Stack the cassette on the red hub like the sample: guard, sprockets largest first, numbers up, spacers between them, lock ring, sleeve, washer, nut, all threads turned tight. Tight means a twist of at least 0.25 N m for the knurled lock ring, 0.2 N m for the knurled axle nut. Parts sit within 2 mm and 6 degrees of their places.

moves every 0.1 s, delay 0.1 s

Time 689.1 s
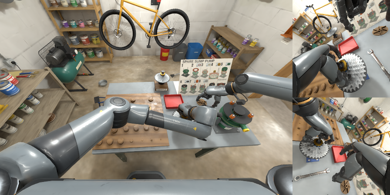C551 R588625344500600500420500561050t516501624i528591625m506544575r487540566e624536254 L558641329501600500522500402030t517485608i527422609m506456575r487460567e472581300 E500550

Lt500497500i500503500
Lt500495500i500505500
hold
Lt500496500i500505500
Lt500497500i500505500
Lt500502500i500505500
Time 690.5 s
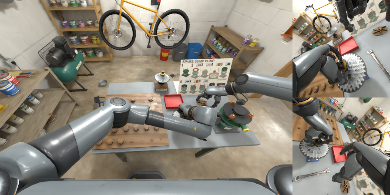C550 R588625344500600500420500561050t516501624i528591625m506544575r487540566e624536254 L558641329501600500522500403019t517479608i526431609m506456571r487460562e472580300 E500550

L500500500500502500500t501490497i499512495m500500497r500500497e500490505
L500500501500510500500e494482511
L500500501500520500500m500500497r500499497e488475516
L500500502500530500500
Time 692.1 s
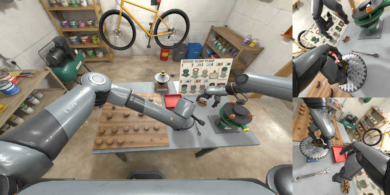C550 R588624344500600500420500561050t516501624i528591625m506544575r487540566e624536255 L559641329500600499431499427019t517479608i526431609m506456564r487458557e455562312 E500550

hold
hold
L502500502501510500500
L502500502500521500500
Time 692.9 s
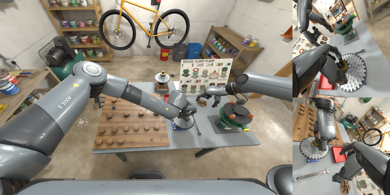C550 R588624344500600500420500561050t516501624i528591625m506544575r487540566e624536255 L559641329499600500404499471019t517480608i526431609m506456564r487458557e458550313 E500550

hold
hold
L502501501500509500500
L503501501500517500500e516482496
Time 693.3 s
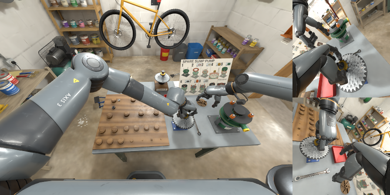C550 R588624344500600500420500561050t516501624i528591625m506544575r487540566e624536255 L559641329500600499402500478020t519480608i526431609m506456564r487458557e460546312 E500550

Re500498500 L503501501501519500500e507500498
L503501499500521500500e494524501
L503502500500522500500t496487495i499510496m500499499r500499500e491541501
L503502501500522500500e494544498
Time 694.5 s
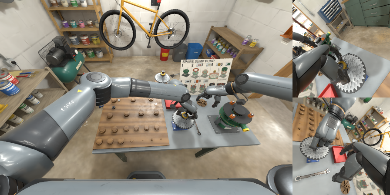C550 R588624344500600500420500561050t516501624i528591625m506544575r487540566e624536255 L560641329499600499404500528020t524481609i526432609m506455563r486457557e459563312 E500550

Lt500502500
L503502505500498499500t499503500i500498500
L502501502500495500500t499503500i500497500
L500500500500486500500t498505501i501492500m500500502r500501501
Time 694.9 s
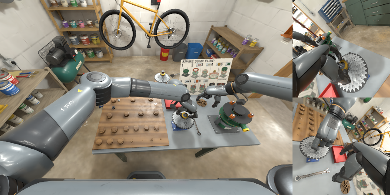C551 R587624344500600500420500561050t516501624i528591625m506544575r487540566e624536254 L560641330500600500403500526024t525483609i526431609m506455563r486457557e458562311 E500550

L499500500500477500500t495506502i501492500m500501506r500501505
L498500500500473500500t493505502m500500506r500503507e491484503
L499500499500472499500t495499499m500500506r500502507
L499501499500472499500t497497498m500500506r500501505
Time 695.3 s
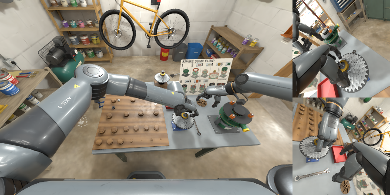C550 R587625344500600500420500561050t516501624i528591625m506544575r487540566e624536255 L559642330499600500400499492034t519489611i527422609m506456569r487459562e455557313 E500550

L499501499500471499500r500500503
L499499500501466499500m500501503
L498499500501459499500t500499499
L498499500501455499500m500500501e509527492
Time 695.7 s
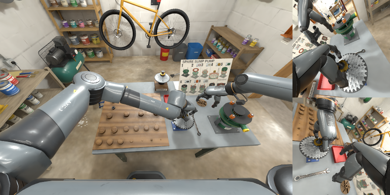C551 R588625344500600500420500561050t516501624i528591625m506544575r487540566e624536254 L559642330499600499416499446030t517486608i527422609m506456574r487460566e451569310 E500550

L499500499501454500500
L499500499501454500500
L499500498500455500500e531517486
L499500498500466500500
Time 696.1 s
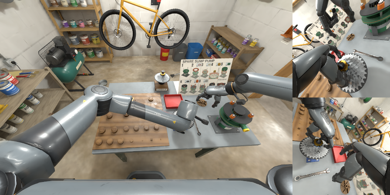C551 R587624344500600500420500561050t516501624i528591625m506544575r487540566e624536254 L558641330501600499470500405030t518485608i527422609m506456575r487460566e461577306 E500550

L499500498501484501500
hold
hold
Lt500499500
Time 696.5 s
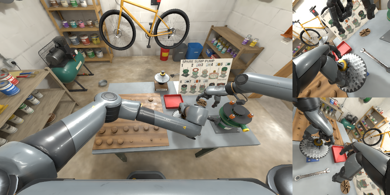C551 R587625344500600500420500561050t516501624i528591625m506544575r487540566e624536255 L557641329500600500492500400030t518485608i527422609m506456575r487460566e464579304 E500550

Lt500495500i500505500
L501500500
Lt500495500i500505500
Lt500499500i500505500
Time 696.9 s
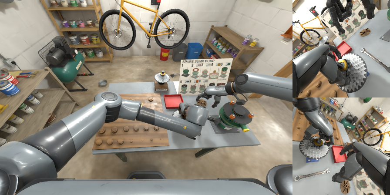C551 R587625344500600500420500561050t516501624i528591625m506544575r487540566e624536255 L558642329500600500491500400024t517482608i526426609m506456575r487460566e465579304 E500550

Lt500502499i500505500
Li500505500
Lt500501500i500500501
Lt500495500i500503499m500500499r500500499
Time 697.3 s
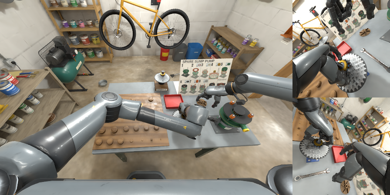C551 R587625344500600500420500561050t516501624i528591625m506544575r487540566e624536254 L558641329500600500491500400023t517483607i526431609m506456575r487460566e465579304 E500550

Lm500500498r500500498
Li500504498m500500497r500500497
Lm500500497
Lm500500497
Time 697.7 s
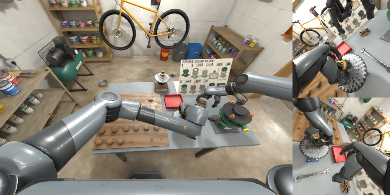C550 R588625344500600500420500561050t516501624i528591625m506544575r487540566e624536255 L558641329500600500491500400020t517480608i526431609m506456572r487460564e465579304 E500550

Lr500499499
L499501501500501500500
L500501501500506500500
L500501501500513500500
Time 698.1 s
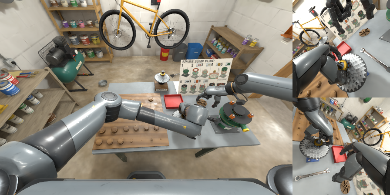C550 R587625344500600500420500561050t516501624i528591625m506544575r487540566e624536255 L558641329500600500488500401020t517480608i526430609m506456570r487459563e464579305 E500550

L500501502500517500500t500497499m500500501
L500501502500519500500
L500501502500519500500e486491507
L500502502500519500500r500501501
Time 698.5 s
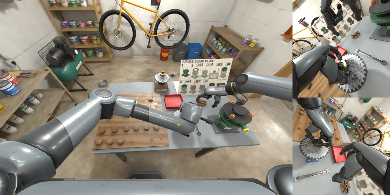C550 R588625344500600500420500561050t516501624i528591625m506544575r487540566e624536255 L558641329500600500462500407020t519480608i526431608m506456571r487459563e458576307 E500550

L500502502500520500500t498496498i500505499
L499502503500520500500
L499502504500514500500t497495498i500506498r500500499
hold
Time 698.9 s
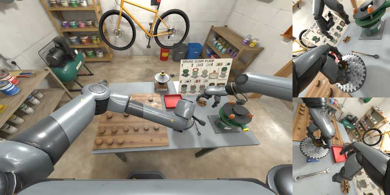C550 R588624344500600500420500561050t516501624i528591625m506544575r487540566e624536255 L559641329501600500440500420020t521480608i526431609m506456570r487460563e454573309 E500550

L499502504500502501500t495493498i499507498m500500499r500499499
hold
Lt497492497i500508497r500500499
L498502504t498496499i500503499
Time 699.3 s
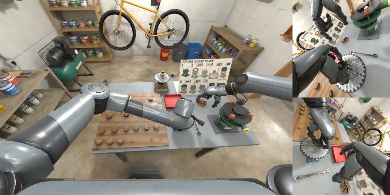C550 R587624344500600500420500561050t516501624i528591625m506544575r487540566e624536255 L559641329500600500439500421020t521480609i526432609m506456569r487459562e454573309 E500550

Lt501500500i500499500m500500501r500501500
Lt500501500r500500501
Lt500502500i500498500
Lt499503500i500497500
Lt499504500i500496500
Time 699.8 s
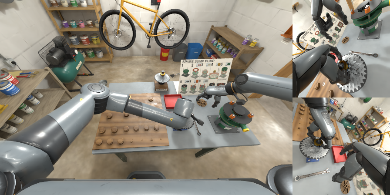C551 R587625344500600500420500561050t516501624i528591625m506544575r487540566e624536254 L558641330500600500438500421023t522483609i526430609m506456570r487459563e454573309 E500550

Lt498506501i501492500m500500502r500500502
Lt496505501m500500503r500500503
Lt497502500m500500503
Lt498498499i500499500m500500503r500500502
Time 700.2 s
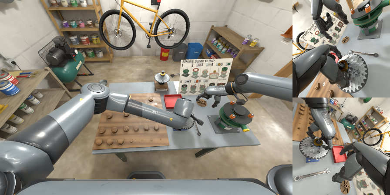C551 R587625344500600500420500561050t516501624i528591625m506544575r487540566e624536254 L558641330500600500438500421033t518488609i527422609m506456573r487459565e454573309 E500550

hold
hold
L499500500500495500500
L498500500500488499500
L498500499500475499500e514508495
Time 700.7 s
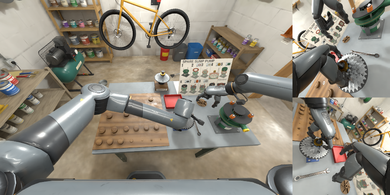C551 R588625344500600500420500561050t516501624i528591625m506544575r487540566e624536254 L558642330500600500445500416030t518486608i527422609m506456575r487459566e454574308 E500550

L499499498500466500500
L500499498501476500500
hold
L499500501500498501500
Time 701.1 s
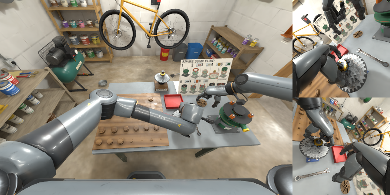C550 R587625344500600500420500561050t516501624i528591625m506544575r487540566e623536255 L557641330501600500475500403030t518486608i527422609m506456575r487459566e460577306 E500550

hold
hold
Lt500497499i500503500
Lt500495499i500505500
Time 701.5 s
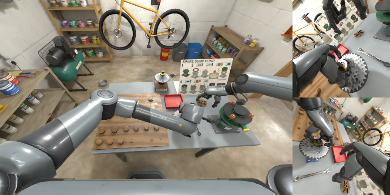C551 R588624344500600500420500561050t516501624i528591625m506544575r487540566e624536254 L557641330500600499476499403029t518485608i527423609m506456575r487459566e461577306 E500550

Li500505500
Lt500495500i500505500
Li500505500
Lt500502500i500505500
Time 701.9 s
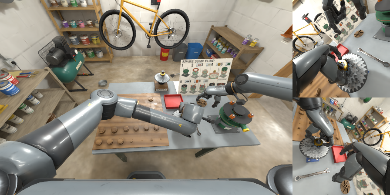C551 R588624344500600500420500561050t516501624i528591625m506544575r487540566e624536254 L558641329500600499476499403022t518481608i526429609m506456575r487459566e461577306 E500550

Li500505500
Lt500497499i500503499
Li500503498m500500498r500500499
Lt500494499i500503498r500500498
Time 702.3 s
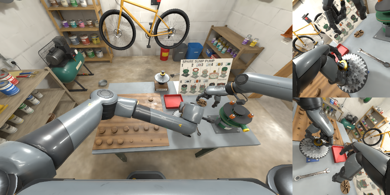C551 R587625344500600500420500561050t516501624i528591625m506544575r487540566e624536254 L557641329500600499476499403020t518481608i526432609m506456575r487459566e461577306 E500550

Lt500496499i500504499m500500497
hold
L500501501500501500500r500500499
hold
L500501501500502500500
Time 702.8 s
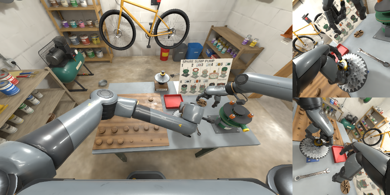C550 R588624344500600500420500561050t516501624i528591625m506544575r487540566e624536255 L558641329500600500475500403020t518480608i526431609m506456572r487459564e461577306 E500550

L500501501500508500500
L500501501500515500500
L500501502500518500500
L501502502500519500500e489490506
